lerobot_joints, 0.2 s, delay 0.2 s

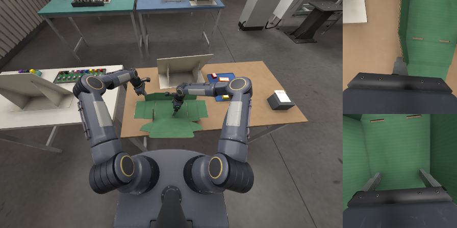R joints 12 74 37 81 -61 48 -41, 527 -14 17, 0 26 -97, 100 1 0, 108. L joints 17 67 21 59 -29 57 -82, 625 204 50, 1 -26 -97, -100 -2 -1, 0. Torso joints 578. Base. Head 0 60. Camera 39 1 775, 50 0 -87, 0 -100 0
{"right_j1.pos": 12.4, "right_j2.pos": 74.5, "right_j3.pos": 37.1, "right_j4.pos": 81.4, "right_j5.pos": -61.2, "right_j6.pos": 47.6, "right_j7.pos": -41.0, "right_grip.pos": 98, "left_j1.pos": 17.4, "left_j2.pos": 67.4, "left_j3.pos": 20.7, "left_j4.pos": 58.6, "left_j5.pos": -29.0, "left_j6.pos": 57.3, "left_j7.pos": -82.2, "left_grip.pos": 0, "t1.pos": 578.4, "forward.pos": 0.0, "left.pos": 0.0, "turn_left.pos": 0.0, "pan.pos": 0.1, "tilt.pos": 60.2}

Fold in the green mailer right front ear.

{"right_j1.pos": 12.5, "right_j2.pos": 75.1, "right_j3.pos": 36.7, "right_j4.pos": 81.1, "right_j5.pos": -61.4, "right_j6.pos": 47.4, "right_j7.pos": -41.1, "right_grip.pos": 98, "left_j1.pos": 15.4, "left_j2.pos": 59.8, "left_j3.pos": 19.7, "left_j4.pos": 74.9, "left_j5.pos": -29.4, "left_j6.pos": 49.7, "left_j7.pos": -74.6, "left_grip.pos": 0, "t1.pos": 577.8, "forward.pos": -0.1, "left.pos": 0.1, "turn_left.pos": 0.0, "pan.pos": 0.1, "tilt.pos": 60.2}
